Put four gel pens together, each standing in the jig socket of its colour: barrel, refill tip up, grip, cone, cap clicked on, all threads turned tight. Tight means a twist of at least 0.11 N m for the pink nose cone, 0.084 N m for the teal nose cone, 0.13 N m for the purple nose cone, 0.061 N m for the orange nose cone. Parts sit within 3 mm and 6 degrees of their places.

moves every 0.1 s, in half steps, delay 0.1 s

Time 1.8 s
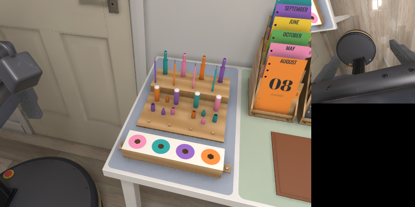C543 R453568305500600501490500401110e395468352

hold
B505502500
B517507500
B530513500
B538516500
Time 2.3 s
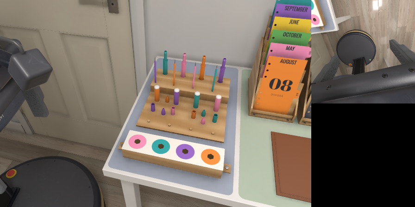C543 R457567307500600501490501401110e398468353

B536515500
R500500500 B525511500
B511505500
hold
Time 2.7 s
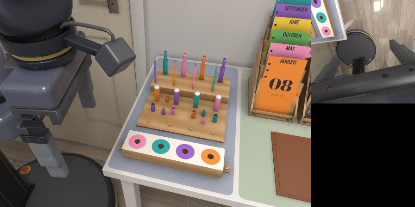C543 R472568312500600500490500400110e413468358

hold
hold
hold
hold
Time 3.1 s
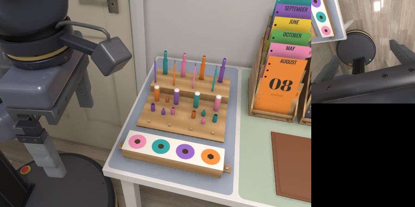C543 R471568311500600501490501401110e414468358

hold
R503502516
R510506535500502500460
R518508562500504500460
R523512581500504500460
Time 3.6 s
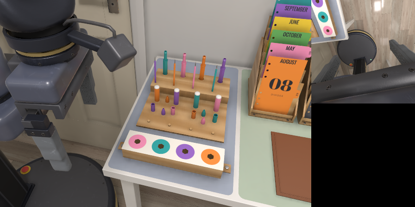C543 R472568315500600500489500401105e414468359

R527514591500502500460
R528514597500502500460
R528514599502504498460
R528514599502504498460
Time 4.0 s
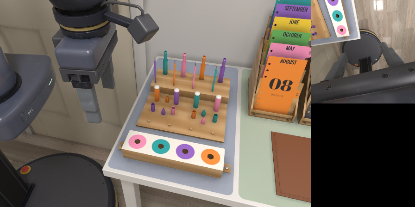C543 R478571334499600500487500401069e414467365

R528514599502504500463
R528514597
R528516597500502500500
R528516597500504500500
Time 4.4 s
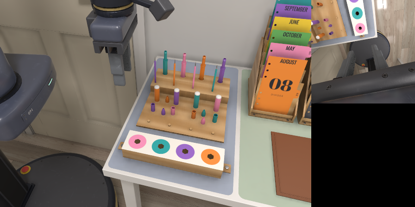C543 R484574356500600500484500401033e416467370

R528514597502504500500
R528514597
R530514599502502498500
R527516595502504498500
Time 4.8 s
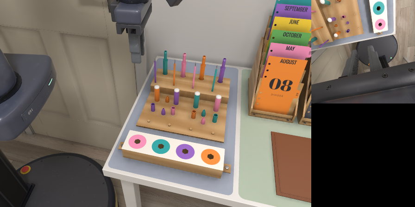C543 R490578378500600500482500402023e422469376

R528514597502504500500
R528514597502504500500
R527514595
R528516597500502500500
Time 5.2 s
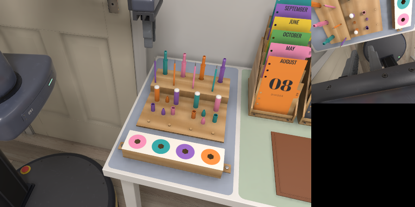C543 R496581399500600500479500402023e429472384

R525518591500504500500
R524522585502504500500
R521526570502504500500
R517530556
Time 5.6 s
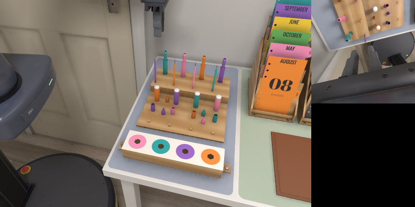C543 R502586420500600499477499403023e438478394

R510532537502502498500
R505532519502502498500
R501526508
R498518500
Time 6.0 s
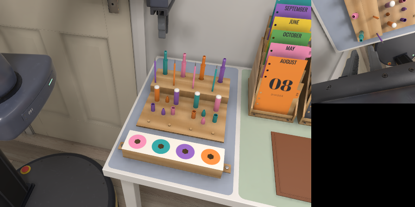C543 R504593429500600500475500403023e443483400

R498508498
hold
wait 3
R497498496
R497496494
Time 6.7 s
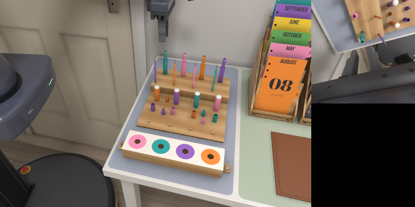C543 R504596429500600500475500403023e444484400

hold
hold
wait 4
R500508498500502502500
R502520500
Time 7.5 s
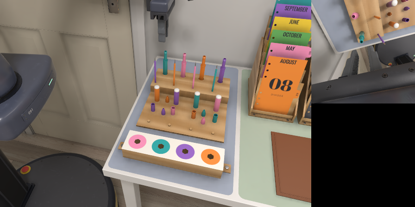C543 R504595429500600500475500403023e444484400

R506536499
R508548499
R506550497
R502546498
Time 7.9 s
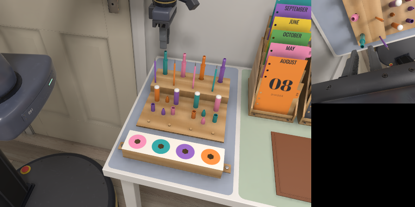C543 R505603429499600500474500403023e448488402

R500538498
R498530500
R498520498
R498512498
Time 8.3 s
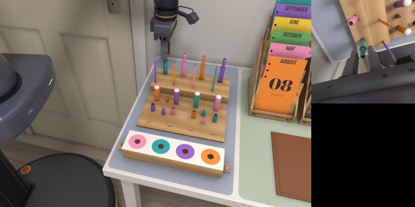C543 R506612429499600500474500403023e453493404

hold
hold
R500498498500500500485
hold
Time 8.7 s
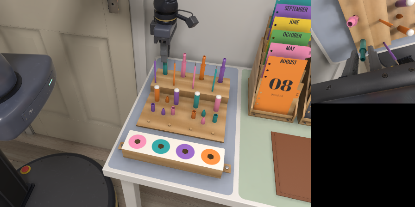C543 R506614429499600500474500403023e453493404

hold
hold
R498498498
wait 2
R498482498
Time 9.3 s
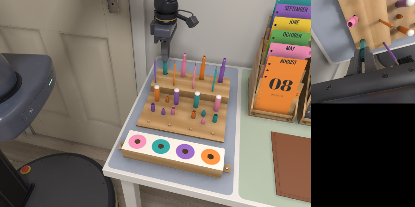C543 R506614429499600500474500403009e453494404

R498462498
R498436498
R499416494
R497408478
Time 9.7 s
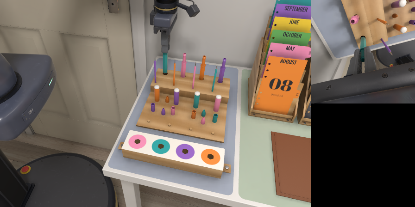C543 R506604429499600500474500403009e450490402

R496412460
R494434434
R492460414
R490486402
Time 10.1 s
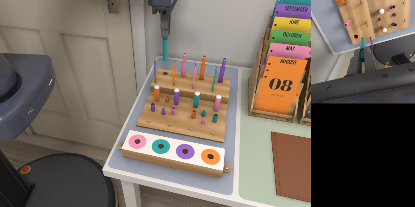C543 R505588418499600500474500403009e441481395

R492504398
R492514402
R492518398
R492516400
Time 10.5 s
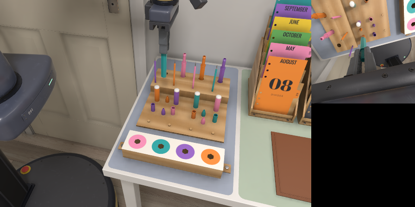C543 R504589397499600500474500403009e439477385

R490516400
R490518400
R492518402
R493518404
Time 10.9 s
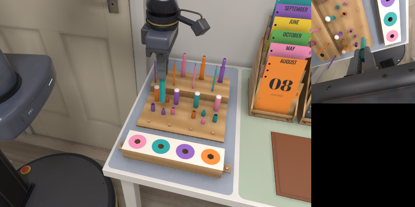C543 R502593375499600501474500403009e440477376

R492518410
R492520422
R494522434
R496522452
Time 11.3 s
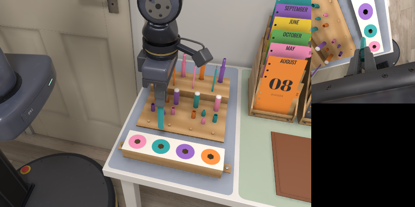C543 R501597357499600501474500403009e442479368

R497524466
R497522484
R497516496
R498508500
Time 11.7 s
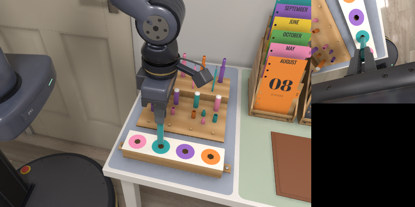C543 R501602351499600500474500403009e445481363

hold
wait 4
R498498502
hold
hold
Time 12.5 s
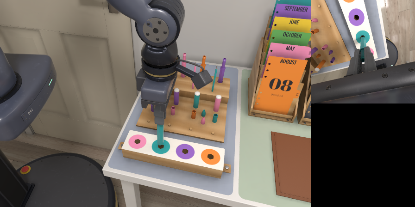C543 R501603351499600500474500403009e445482363

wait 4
R500504500
R500508500
R500512500
R498516500
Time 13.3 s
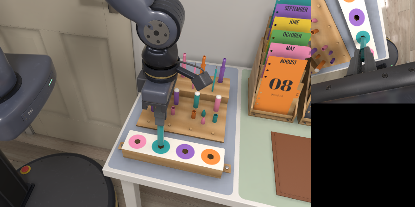C543 R501604351499600500474500403009e446482363

R498522500
R500526500
R500530498
R500526498
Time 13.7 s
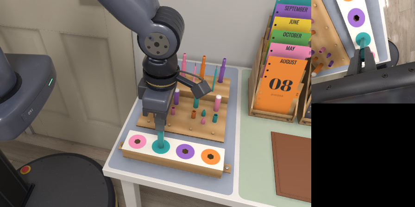C543 R501609351499600500474500403009e449485363

R498522500
R498514500500500500510
hold
hold
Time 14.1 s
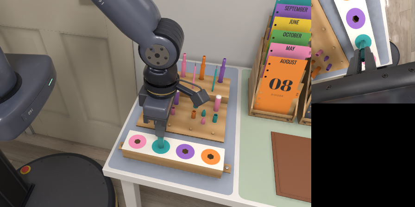C543 R501614351499600500474500403014e452487362

hold
hold
hold
hold
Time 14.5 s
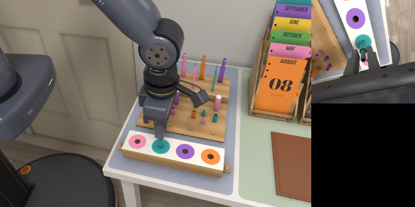C543 R501614351499600500474500403019e452487362

hold
hold
hold
hold
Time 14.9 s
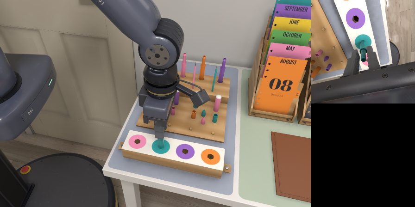C543 R501614351499600500474500403019e452487362

R498484500
R498464500500500500504
R498438500
R501418504
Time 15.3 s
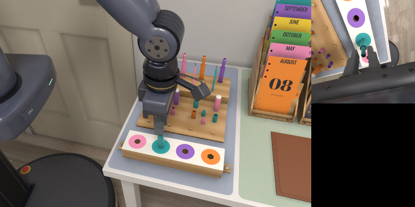C543 R501609351499600500474500403023e450485363

R505410521
R509418541
R514438563
R521460582
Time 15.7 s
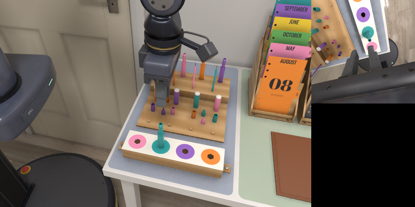C543 R503590358499600500474500403023e440478367

R525484591
R525500595
R525510593
R525510593
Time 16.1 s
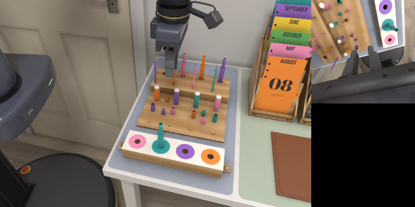C543 R508588375499600500474499403023e441478375

R523510596
R523510596
R525510593
R525512593
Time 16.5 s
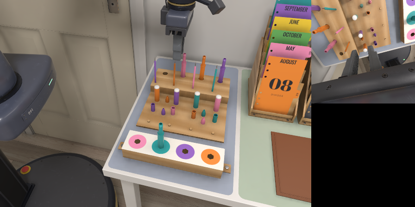C543 R514591399499600500474499403023e446482385

R522516586
R521520584502500498500
R519524570
R515526554
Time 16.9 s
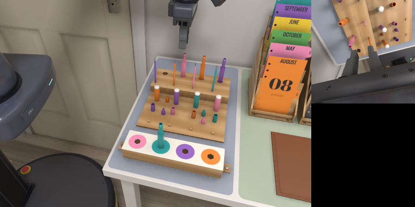C543 R519595418499600500474499403023e452488394

R508530535
R503532518
R501526506
R500516502
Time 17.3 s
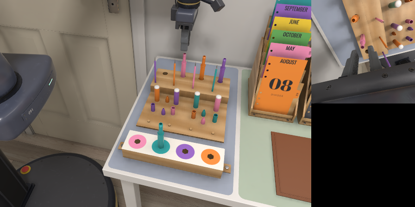C543 R521602425499600500474500404023e456494400

R498506498
hold
hold
R498498498
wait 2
R498512498
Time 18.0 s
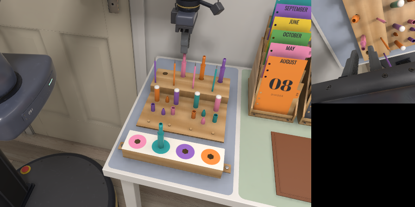C543 R521603425499600500474500403023e457495400

R498528498
R498538498
R498540498
R500532498
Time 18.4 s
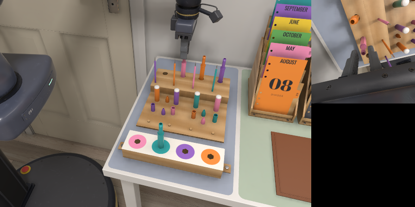C543 R521610425499600500474500403023e459498401

R498518498
R497508496
hold
hold
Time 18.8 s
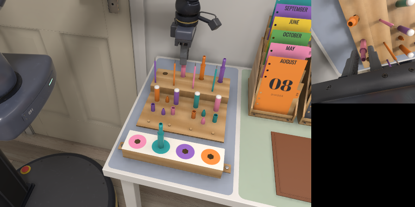C543 R521614425499600500474500403023e461500402

R498498498500502500485
hold
hold
hold
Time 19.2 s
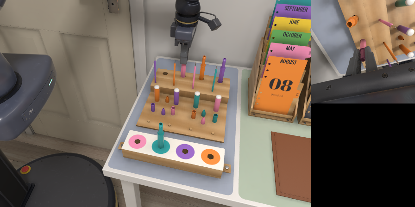C543 R521614425499600500473500404012e461500402

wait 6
R498478498
R498456498
R498430498
R497410496
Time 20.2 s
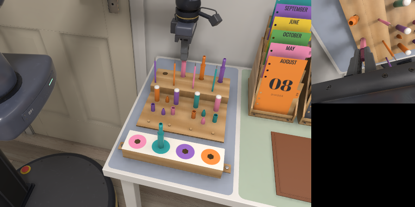C543 R521609425499600500473500404009e459498401

R495394493
R491392483
R480406463
R468426440
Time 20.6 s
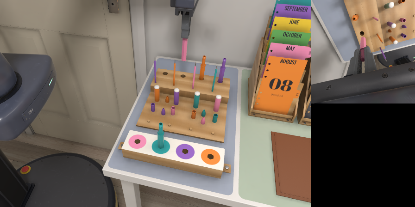C543 R520588424500600500473500404009e451488397

R459450421
R453472408
R450490403
R450500403
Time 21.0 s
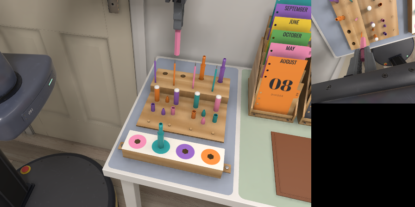C543 R512577408500600500473500404009e440478388

R450504403
R450504403
R450502401
R452504404
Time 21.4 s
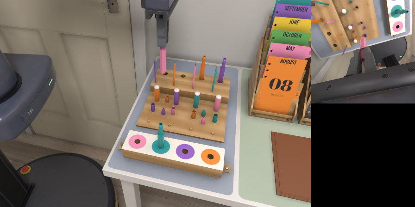C543 R502577386500600501473500404009e431473379

R452512404
R453522406
R457542418
R465560435
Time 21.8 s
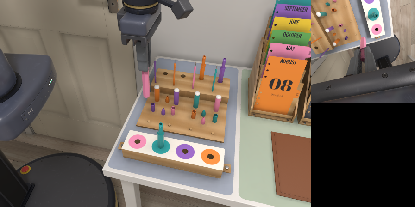C543 R491580366500600501473501404009e425470372

R477570455
R488568476
R494562489
R497548496
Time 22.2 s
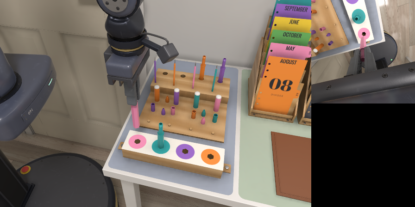C543 R486594355499600501473500404009e431473367

R498534500
R498520500
R500508500
R500502500
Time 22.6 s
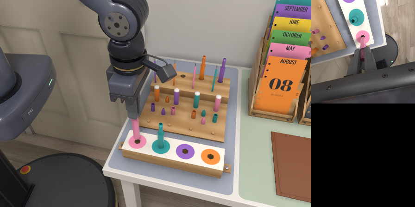C543 R486603355499600500473500404009e437476366

hold
hold
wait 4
R498504500
R498508500
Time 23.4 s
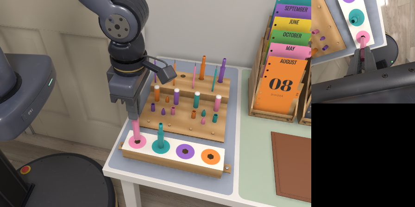C543 R486603355500600500473500404009e437476366

R500512500
R500518500
R498524500
R498526498
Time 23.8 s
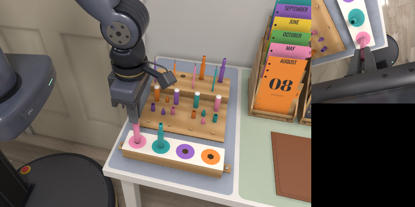C543 R486607355499600500473500404009e439478365

R498528498
R500526498
R500520500
R500514500500500500510
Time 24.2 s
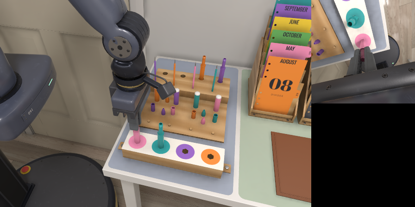C543 R486612355499600500473500404009e444481364

hold
hold
hold
hold
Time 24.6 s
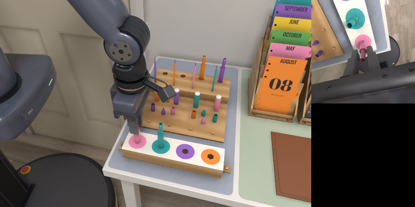C543 R486614355499600500473500404019e445482364

hold
hold
hold
hold
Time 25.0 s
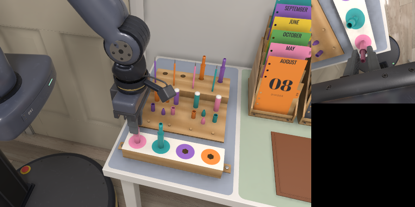C543 R486614355499600500473500404019e445482364

R498484500
R498462500500500500504
R500436500
R503414504
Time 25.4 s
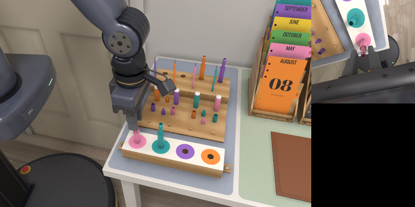C543 R486608355499600500473500404023e442480365

R513410520
R526416538
R544444558
R554470572
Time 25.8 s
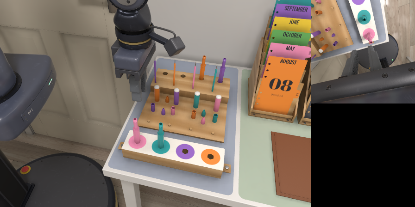C543 R491590361500600500473500404023e431473369

R559494578
R561506579
R559514580
R562516581
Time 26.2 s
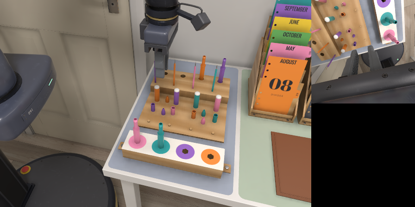C543 R504589378499600500473500404023e437476376

R559516580
R559516580
R559514578
R559514578
